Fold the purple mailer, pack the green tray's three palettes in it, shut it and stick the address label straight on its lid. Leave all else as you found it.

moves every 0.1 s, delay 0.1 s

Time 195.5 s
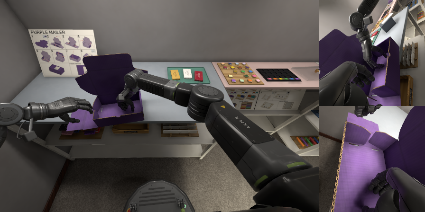C551 R458636359516598489407519533033t515521625i521569624m504570624r487573622l473574609e538575316 L416615330516595528428531438055t515489625i521418626m504418626r487418622l473416609e377597229 E495547

L496502483503489490500t500503500i500497500m500497500r500497500l500496500
Ri500506502m501505502 L496502483503489490500t500506500i500494500m500494500r500494500l500496499
Ri500507502 L497501484503490492500t500504500l500497499
Rm501506503 L497501487502492493500t500504500i500496500m500496500r500496500l500496499
Ri500508502m500507503 L498501492501494495500
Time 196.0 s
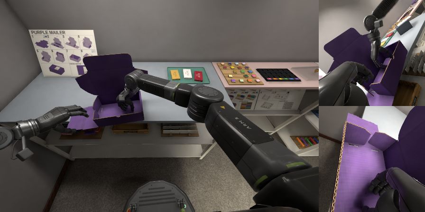C551 R458636359515598490407518533032t515521625i521568624m504569624r487572622l473574609e538575316 L414615323524590537445544429068t515495625i521412626m504412626r487411622l473410609e383603216 E495547

Ri500509502m500507503
Ri500510502m500508503
hold
R504512499498500497500i500511502m500508503
Rm500509503
Ri500512502
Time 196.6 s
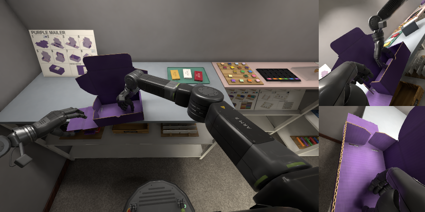C551 R458636359516598490407518533033t515521625i521569625m504570624r487572622l473574609e538575317 L413616321526588539451547427072t515497625i521410626m504410626r487410622l473408608e385605212 E495547

Ri500513502m500510504
hold
Ri500514502m500511504 L500500502
R504512499i500514502 L500500503
Ri500515502m500511504
Rm500512504
Ri500515502
Ri501516502
L499500504
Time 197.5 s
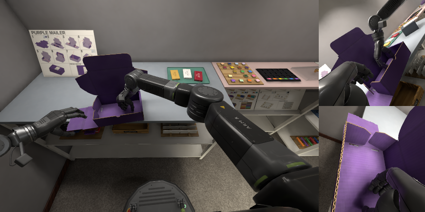C551 R458636359516598490407519533034t515521625i521570625m504571625r487572622l473574609e537575317 L413616321526588539451547427072t515497625i521410626m504410626r487410622l473408608e385605212 E495547

Ri501517501m500512503 L494503515498500501500
L487506528497500502500i500499500
L481508541496501503500t501496500i500501500m500501500
Ri501517501m500512504 L479511547495501503500t500499500r500501500l499500500
L482517544496500503500t500496500
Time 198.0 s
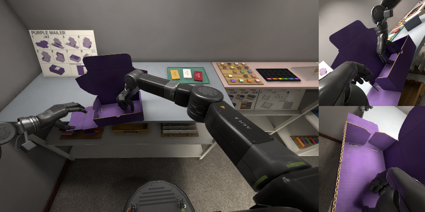C551 R458636359516598489407519533035t515521625i521570625m504571625r487572622l473574609e538575317 L406619334524591534449542425069t515495625i521410626m504410626r487410622l473408608e380602227 E495547

Ri500518501m499513504 L488523537t500501500
L496526528l500499500
Ri500519501 L502524523500500501500
L508516516
L513507511
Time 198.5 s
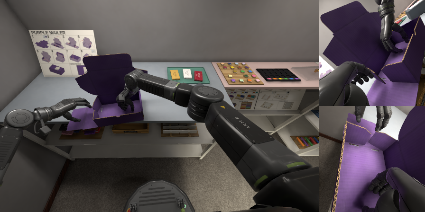C551 R458636359516598489407519533035t515521625i521570625m504571625r487572622l473574609e538574317 L404629347522592532448539424070t515496625i521411626m504411626r487410622l472409608e383605240 E495547

Ri501519501m500514504 L515502507
Ri501520501 L512500504t500503500i500497500m500497500r500497500l500498499
L502499498
L491497491t500503500i500497500m500497500r500497500l500497499
L484496481502497499500t500504500i500496500m500496500r500496500l500497499
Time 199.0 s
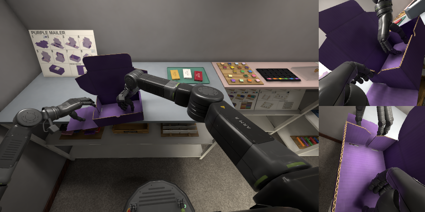C551 R458636359516598489407519533035t515521625i521571625m504572625r487572622l473574609e537574317 L407629347521592533448539424075t515498625i521408626m504408626r487408622l472406607e383606239 E495547

Ri501520500m499514504 L484495472504495497500t500504500l500497499
L488497463508491495500t500505500i500495500m500495500r500495500l500497499
Ri501520500 L492498459510487494500l500497499
Rm499515504 L494503457512485494500t500505500i500495500m500495500r500495500l500496498
L495507460513485494500
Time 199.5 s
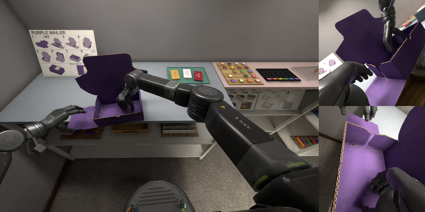C551 R458636359516598490407519533037t515521625i521574625m504572625r487572622l473574609e538574317 L401627329522585549464553423088t515505625i521401626m504402626r487402622l472402606e388609213 E495547

L496517466514485495500t500505499i500496499m500495499r500495500l500496498
Ri501515501 L497526472515484495500i500497499
L498532475516484496500t501504499i500496499m500495500r500495500l500496498
L498532477516484496500t501502500i500498500m500498501r500498499l500499499
Ri501514502 L500528481514487497500t500503499i500498499m500497500r500497499l500498499e571521496
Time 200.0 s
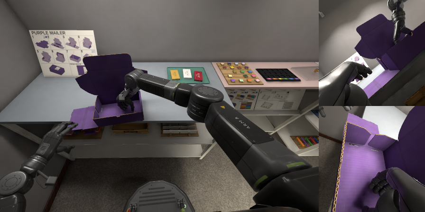C551 R458636359516598490407518533037t515521625i521575625m504572625r487572622l473574609e537575317 L399638315512567573489574434096t515511623i522395625m504395625r487395622l472397603e422623197 E495547

Ri501513502 L500523485511489498500e551512499
L500514492
Ri501512501
L499501502500500500500
Ri501511501m500514503
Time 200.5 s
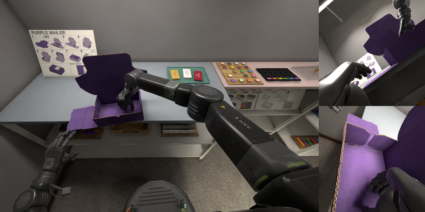C551 R458635359515598489407518533037t515521625i521574626m504573626r487572622l473574609e537574317 L398644311505559581496581441096t515512623i522395624m504394625r487393621l472396602e435626196 E495547

hold
hold
Ri500511500m499513502
Ri500510500
hold
Ri500509501m500513503
hold
hold
Ri500509501
Ri500508501
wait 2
Ri500507502
hold
Rm501513503
Ri500507501
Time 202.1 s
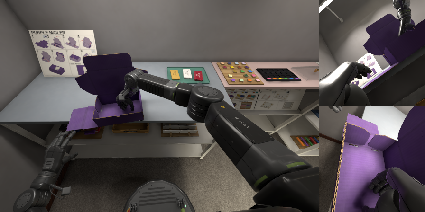C551 R458636359515598490407518533037t515521625i521573626m504573625r487572622l473574609e537574317 L398644311505559581497581441096t515512623i522395624m504394625r487393621l472396602e436626196 E495547

hold
hold
Ri500507501
Rm500512503
hold
Rm500511503
hold
hold
Ri500506500
hold
hold
Rm500511503
hold
hold
Rm500511504
hold
hold
Ri500506502
hold
hold
Ri500506501
hold
hold
Rm500510504
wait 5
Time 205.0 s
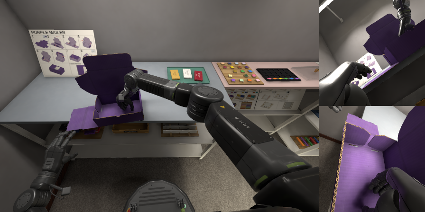C551 R458636359516598490407518533036t515521625i521572625m504572625r487572622l473574609e537574317 L398644311505559581497581441096t515512623i522395624m504394625r487393621l472396602e436626196 E495547

hold
Rm500511503
hold
Ri500506500
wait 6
Rm500511504
hold
Ri499506501 L501504502501499500500
L501512504503496500500
Ri499505502 L501522508505495500500
L500529513505494500500
L499529518503496500500
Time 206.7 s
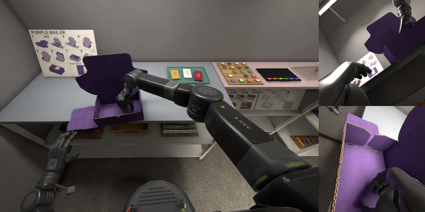C551 R457636359516598490407518533036t515521625i521572625m504572625r487572622l473574609e537574317 L398649312501555584499584445096t515513623i522394624m504394625r487393621l472396602e444630204 E495547

L498521522
L497512521
Ri500506501 L497505518
L497494512e490500502
L498478506498502500500e478494484
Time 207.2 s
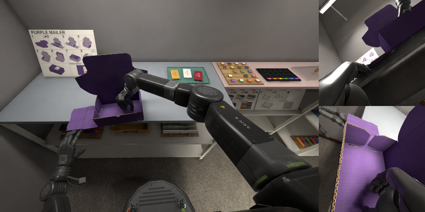C551 R457636359515598490407518533036t515521625i521572626m504572626r487572622l473574609e537574317 L397657320499553585501585447096t515513623i522394624m504394625r487393621l472396602e444633212 E495547

Ri500505500 L499464503495506501500e456486469
Rm501510503 L500459501491510501500m501499500e435477464
Ri501504500 L501460503489514501500t500498501i499502501m500501500r501502500l500501501e422469470
L503463505488516501500e418462482
Rm501509504 L505465509488516502500t500495501i500503501m499503500r500505500l500503502
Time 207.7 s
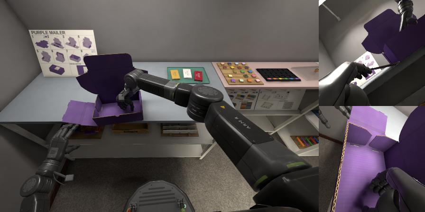C551 R458636360515598490407518533037t515521625i521574625m504573625r487572622l473574609e537574317 L397642321508561579493580440096t515512623i521397624m505396625r487394621l472396602e421625201 E495547

Ri501503501 L508466512487516502500
Rm501509504 L510468514487515503500t500495501i500503500m500504500r500505500
Ri500503501 L511470516487515504500t500495502i500501500m500501500l500503501
L513471519488514505500t500488503i500504501m500502500r500505500l500504502e444445532
Ri500502500m501509503 L515472522489514505500t501478503i500509501m500505500e453446539
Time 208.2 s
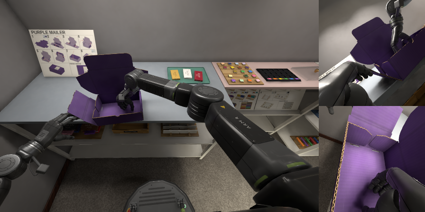C551 R458636360515598490407518533037t515521625i521573626m504573626r487572622l473574609e538574317 L401627325523576560473565429089t515506624i520403626m504401625r488400621l473400605e386602204 E495547

L517476522490514505500r500504500l499501501
L516481522491514505500t501478499i500510500m500506500
L514486522493515505500t500489499i500504500m500504500r500503501l500502501
Rm500509504 L512489522495516504500t500487497i500506499m500506500r500504501l500503501
Ri500501501 L513493521498518502500t501490495i501509498m500512499r500506500l500506502
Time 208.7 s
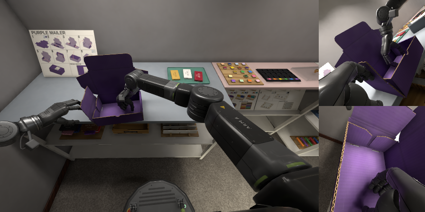C551 R458636360515598490407518533036t515521625i521573625m504572625r487572622l473574609e538575316 L409617336529588539448548430050t516477626i520418627m504408625r488406622l472405607e369582228 E495547

L513497521500519501500t499515498i501497498m500507500r500509500l500506502
L514501521500521500500l500505501
L514504520500521500500t499520501i501487499m500498500r500503500l500502501
L515508519499521500500t500505500i501491500m500501500r500503500l500502500
L515513518499521502500t500501500i501489500r500501500l500502500
